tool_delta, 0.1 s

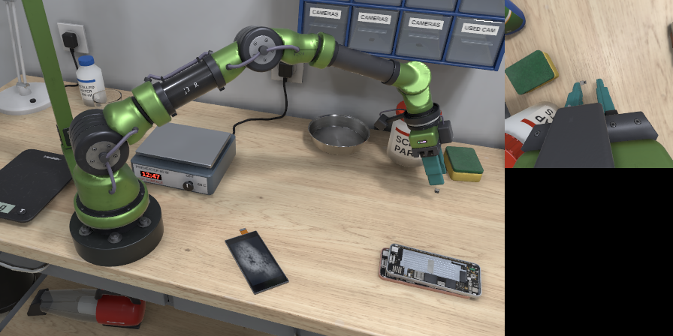R 390 599 776, 38 91 -17, -40 0 -92, 29. Camera 656, 0 60 80, 100 -1 0

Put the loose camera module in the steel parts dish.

R499495500500501499500
